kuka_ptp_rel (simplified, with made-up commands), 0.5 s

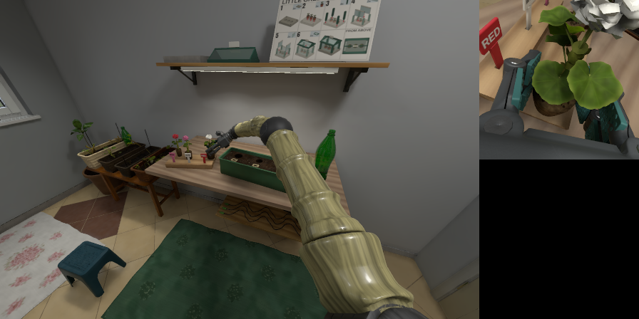R joints 107 22 14 42 -140 66 -102, 1066 -313 77, 32 76 -56, 92 -39 0, 56. Torso joints 526. Base. Head -28 31. Camera 130 -43 578, 76 -40 -52, -47 -88 0

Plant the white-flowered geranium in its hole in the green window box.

PTP_REL {A1 4.39, A2 1.34, A3 0.35, A4 6.49, A5 -0.41, A6 -6.64, A7 1.47}
GRIP(52.9)
